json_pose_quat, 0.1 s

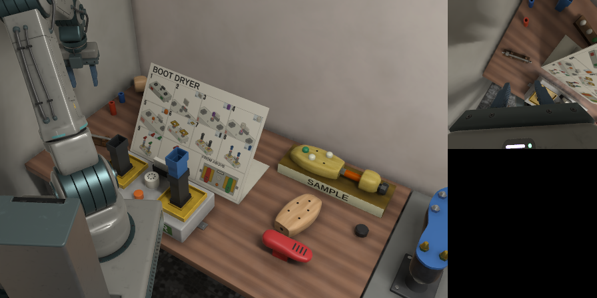R 543 147 269, 3 0 -100, 15 -99 0, 51. Base. Camera -573 -309 1059, 73 3 -68, 5 -100 1
{"arm": {"position": [0.543, 0.147, 0.269], "rotation": [0.000, -0.997, -0.077, -0.014], "gripper": 0.051}, "base": [0.000, 0.000, 0.000]}

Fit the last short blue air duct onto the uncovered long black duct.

{"arm": {"position": [0.588, 0.134, 0.248], "rotation": [0.003, -0.999, -0.042, -0.030]}}
